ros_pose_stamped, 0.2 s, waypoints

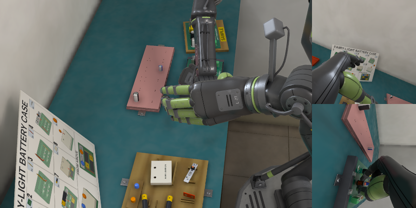R 392 -158 46, -46 -54 -70, 75 -66 2, 3, tips 16 33 124, 16 58 126, 7 43 68, -10 41 60, -21 41 54. L 467 283 462, 22 -81 -55, -96 -27 1, 96, tips 15 12 123, 21 -106 124, 4 -106 125, -13 -107 122, -28 -104 102. Base. Camera 552 880 1022, -1 -71 -71, -100 7 -5
right_pose: {position: {x: 0.3919, y: -0.1582, z: 0.0463}, orientation: {x: 0.842, y: 0.379, z: -0.347, w: 0.166}}
right_gripper: {position: 0.0031}
right_thumb: {thumb_x: 0.0162, thumb_y: 0.0328, thumb_z: 0.1244}
right_index: {index_x: 0.0160, index_y: 0.0583, index_z: 0.1256}
right_middle: {middle_x: 0.0065, middle_y: 0.0435, middle_z: 0.0677}
right_ring: {ring_x: -0.0100, ring_y: 0.0412, ring_z: 0.0599}
right_little: {little_x: -0.0212, little_y: 0.0407, little_z: 0.0544}
left_pose: {position: {x: 0.4668, y: 0.2828, z: 0.4623}, orientation: {x: 0.702, y: -0.530, z: 0.376, w: 0.291}}
left_gripper: {position: 0.0960}
left_thumb: {thumb_x: 0.0150, thumb_y: 0.0120, thumb_z: 0.1231}
left_index: {index_x: 0.0211, index_y: -0.1056, index_z: 0.1242}
left_middle: {middle_x: 0.0040, middle_y: -0.1062, middle_z: 0.1253}
left_ring: {ring_x: -0.0126, ring_y: -0.1069, ring_z: 0.1215}
left_little: {little_x: -0.0281, little_y: -0.1044, little_z: 0.1022}
base: {forward: 0.0000, left: 0.0000, turn_left: 0.000}

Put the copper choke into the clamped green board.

right_pose: {position: {x: 0.3919, y: -0.1587, z: 0.0410}, orientation: {x: 0.839, y: 0.382, z: -0.350, w: 0.163}}
right_gripper: {position: 0.0003}
right_thumb: {thumb_x: 0.0170, thumb_y: 0.0388, thumb_z: 0.1228}
right_index: {index_x: 0.0168, index_y: 0.0527, index_z: 0.1238}
right_middle: {middle_x: 0.0065, middle_y: 0.0435, middle_z: 0.0678}
right_ring: {ring_x: -0.0101, ring_y: 0.0411, ring_z: 0.0598}
right_little: {little_x: -0.0207, little_y: 0.0408, little_z: 0.0545}
left_pose: {position: {x: 0.4670, y: 0.2831, z: 0.4622}, orientation: {x: 0.702, y: -0.530, z: 0.376, w: 0.291}}
